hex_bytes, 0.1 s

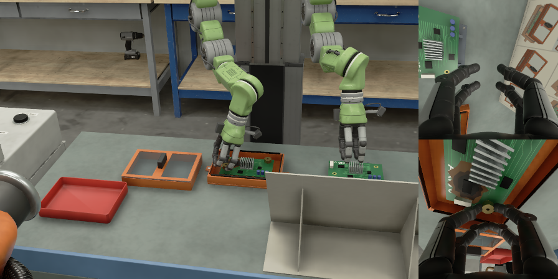R -7 871 1349, -33 94 -6, 17 0 -99, 16, tips 18 -16 146, 18 16 147, -18 6 143, -18 -5 143. L 357 781 1218, 0 93 -36, -4 -36 -93, 28, tips 18 22 147, 18 -22 147, -18 -22 147, -18 22 147. Base. Camera 917, -3 50 86, 100 5 0

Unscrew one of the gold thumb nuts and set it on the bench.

8038267FD7197FE5B4FE380080080080081280D800816810800800800800800800800800800C6A800800800800800800800800800800800800800800800
